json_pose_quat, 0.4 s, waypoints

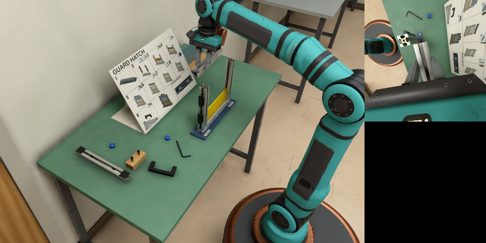R 555 -92 283, -1 17 -99, 100 4 0, 30. Camera 17 824 977, 41 -60 -68, -82 -57 0
{"arm": {"position": [0.555, -0.092, 0.283], "rotation": [0.063, -0.692, -0.717, -0.060], "gripper": 0.030}}

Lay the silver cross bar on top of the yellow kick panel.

{"arm": {"position": [0.512, -0.094, 0.278], "rotation": [0.048, -0.693, -0.718, -0.046], "gripper": 0.000}}
